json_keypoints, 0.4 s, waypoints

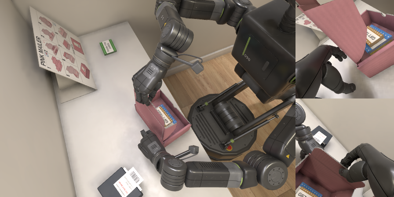R 597 15 248, 13 4 -99, 94 31 14, 0, tips 16 39 124, 23 53 126, 8 51 124, -10 40 61, -20 39 55. L 628 104 46, 4 -23 -97, -14 96 -23, 72, tips 15 -4 124, 24 -90 126, 7 -90 125, -10 -40 66, -22 -39 59. Base. Camera 696 302 781, -16 -48 -86, -92 40 -5
{"right": {"points": [581.3, 10.4, 366.7, 587.5, 12.1, 246.4, 606.4, 18.3, 249.2], "thumb": [15.7, 39.4, 124.1], "index": [23.3, 52.7, 125.9], "middle": [7.8, 50.9, 124.4], "ring": [-9.6, 39.7, 60.8], "little": [-20.5, 39.1, 55.0]}, "left": {"points": [623.6, 131.0, 163.1, 621.3, 147.9, 35.7, 634.5, 59.6, 56.8], "thumb": [14.9, -3.6, 124.1], "index": [23.6, -90.3, 125.5], "middle": [6.7, -90.3, 125.5], "ring": [-9.6, -40.4, 65.8], "little": [-21.5, -38.6, 59.4]}, "base": [0.0, 0.0, 0.000]}

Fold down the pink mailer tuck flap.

{"right": {"points": [559.1, 3.0, 360.9, 584.7, 11.2, 243.5, 602.8, 17.1, 249.6], "thumb": [18.1, 64.0, 112.9], "index": [20.2, 38.7, 120.0], "middle": [5.4, 40.8, 119.0], "ring": [-9.6, 40.3, 58.2], "little": [-20.6, 39.1, 52.6]}, "left": {"points": [622.2, 128.5, 162.7, 619.8, 145.4, 35.4, 633.0, 57.2, 56.4], "thumb": [14.9, -3.4, 124.1], "index": [23.6, -90.5, 125.5], "middle": [6.7, -90.5, 125.5], "little": [-21.3, -38.6, 59.5]}}
